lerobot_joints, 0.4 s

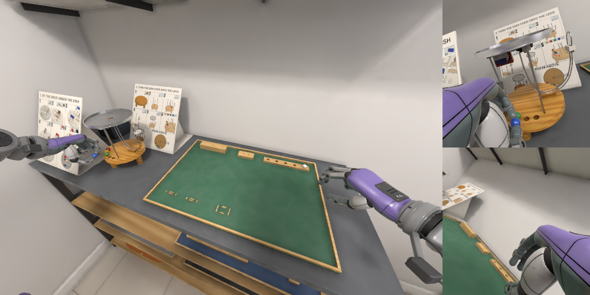R joints 88 67 -72 121 37 -14 38, 535 -108 113, 44 43 -79, 57 55 62, 26, tips 15 26 124, 24 67 125, 6 68 125, -10 40 66. L joints 122 116 -102 88 121 -32 -19, 362 637 86, 34 -18 -92, -88 -41 -24, 4, tips 18 -33 106, 19 -59 108, 7 -44 64, -10 -42 57. Torso joints 387. Base. Head 26 36. Camera 179 38 432, 73 35 -58, 43 -90 0
{"right_j1.pos": 88.1, "right_j2.pos": 67.3, "right_j3.pos": -72.4, "right_j4.pos": 121.0, "right_j5.pos": 37.3, "right_j6.pos": -13.6, "right_j7.pos": 38.1, "right_grip.pos": 27, "right_thumb_x.pos": 14.8, "right_thumb_y.pos": 26.4, "right_thumb_z.pos": 124.4, "right_index_x.pos": 23.6, "right_index_y.pos": 66.6, "right_index_z.pos": 124.9, "right_middle_x.pos": 5.9, "right_middle_y.pos": 67.6, "right_middle_z.pos": 124.7, "right_ring_x.pos": -9.8, "right_ring_y.pos": 40.4, "right_ring_z.pos": 65.9, "left_j1.pos": 122.3, "left_j2.pos": 116.3, "left_j3.pos": -102.4, "left_j4.pos": 88.3, "left_j5.pos": 121.2, "left_j6.pos": -32.1, "left_j7.pos": -18.7, "left_grip.pos": 4, "left_thumb_x.pos": 17.6, "left_thumb_y.pos": -32.9, "left_thumb_z.pos": 106.3, "left_index_x.pos": 18.5, "left_index_y.pos": -59.3, "left_index_z.pos": 107.6, "left_middle_x.pos": 6.7, "left_middle_y.pos": -44.1, "left_middle_z.pos": 64.2, "left_ring_x.pos": -9.7, "left_ring_y.pos": -41.5, "left_ring_z.pos": 57.3, "t1.pos": 386.7, "forward.pos": 0.0, "left.pos": 0.0, "turn_left.pos": 0.0, "pan.pos": 25.7, "tilt.pos": 35.5}

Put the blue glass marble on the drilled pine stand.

{"right_j1.pos": 88.1, "right_j2.pos": 67.3, "right_j3.pos": -72.4, "right_j4.pos": 121.0, "right_j5.pos": 37.3, "right_j6.pos": -13.6, "right_j7.pos": 38.1, "right_grip.pos": 27, "right_thumb_x.pos": 15.2, "right_thumb_y.pos": 26.3, "right_thumb_z.pos": 123.9, "right_index_x.pos": 23.6, "right_index_y.pos": 66.8, "right_index_z.pos": 125.0, "right_middle_x.pos": 5.9, "right_middle_y.pos": 67.8, "right_middle_z.pos": 124.8, "right_ring_x.pos": -9.8, "right_ring_y.pos": 40.3, "right_ring_z.pos": 66.6, "left_j1.pos": 122.0, "left_j2.pos": 112.5, "left_j3.pos": -103.8, "left_j4.pos": 86.5, "left_j5.pos": 121.0, "left_j6.pos": -29.7, "left_j7.pos": -17.2, "left_grip.pos": 0, "left_thumb_x.pos": 17.6, "left_thumb_y.pos": -35.5, "left_thumb_z.pos": 105.0, "left_index_x.pos": 18.9, "left_index_y.pos": -55.7, "left_index_z.pos": 106.0, "left_middle_x.pos": 6.7, "left_middle_y.pos": -44.1, "left_middle_z.pos": 64.2, "left_ring_x.pos": -9.7, "left_ring_y.pos": -41.5, "left_ring_z.pos": 57.2, "t1.pos": 386.6, "forward.pos": 0.1, "left.pos": 0.2, "turn_left.pos": 0.0, "pan.pos": 25.5, "tilt.pos": 35.5}
